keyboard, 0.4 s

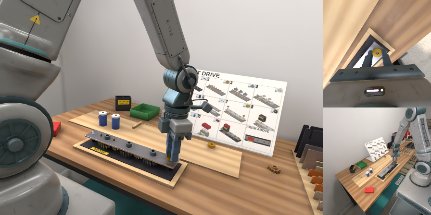R 57 304 484, 1 100 0, 32 0 -95, 27. Base. Camera 1220, 3 32 95, 100 -9 0

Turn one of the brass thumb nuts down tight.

> z15
